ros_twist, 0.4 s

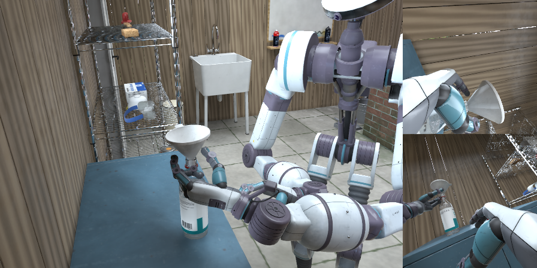R 545 -161 -11, 93 -24 -28, -4 -82 57, 102, tips 21 -3 153, 30 119 155, 6 119 154. L 733 -264 247, -52 -73 44, -80 60 5, 40, tips 21 -16 153, 22 -100 154, 9 -54 93. Camera 1364 171 638, -78 -49 -39, -52 85 -4

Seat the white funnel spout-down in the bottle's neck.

right_twist: {linear: {x: 0.000, y: 0.000, z: 0.000}, angular: {x: 0.00, y: 0.00, z: 0.00}}
right_gripper: {position: 0.102}
right_thumb: {thumb_x: 0.000, thumb_y: 0.000, thumb_z: 0.000}
right_index: {index_x: 0.000, index_y: 0.000, index_z: 0.000}
right_middle: {middle_x: 0.000, middle_y: 0.000, middle_z: 0.000}
left_twist: {linear: {x: 0.055, y: 0.077, z: -0.019}, angular: {x: 0.00, y: 0.00, z: 0.00}}
left_gripper: {position: 0.047}
left_thumb: {thumb_x: 0.000, thumb_y: 0.003, thumb_z: 0.000}
left_index: {index_x: 0.000, index_y: -0.003, index_z: 0.000}
left_middle: {middle_x: 0.000, middle_y: 0.000, middle_z: 0.000}
